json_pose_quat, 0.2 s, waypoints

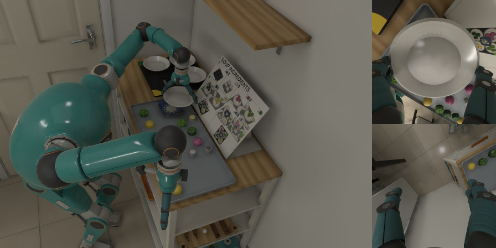R 469 -406 312, 0 0 -100, 0 100 0, 126, tips 0 -75 146, 12 74 147, -12 74 147. L 432 302 102, 1 0 -100, 95 -31 1, 126, tips 0 87 138, 12 -86 139, -12 -86 139. Base. Camera 513 -860 1039, -2 72 -69, 99 10 7
{"right": {"position": [0.469, -0.406, 0.312], "rotation": [0.002, 0.000, 1.000, 0.002], "gripper": 0.126, "thumb": [0.000, -0.075, 0.146], "index": [0.012, 0.074, 0.147], "middle": [-0.012, 0.074, 0.147]}, "left": {"position": [0.432, 0.302, 0.102], "rotation": [0.002, 0.809, 0.588, 0.003], "gripper": 0.126, "thumb": [0.000, 0.087, 0.138], "index": [0.012, -0.086, 0.139], "middle": [-0.012, -0.086, 0.139]}, "base": [0.000, 0.000, 0.000]}

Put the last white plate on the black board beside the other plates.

{"right": {"position": [0.469, -0.407, 0.312]}, "left": {"position": [0.409, 0.353, 0.102], "rotation": [-0.001, 0.808, 0.590, 0.003], "thumb": [0.000, 0.076, 0.144], "index": [0.012, -0.078, 0.143], "middle": [-0.012, -0.079, 0.143]}}
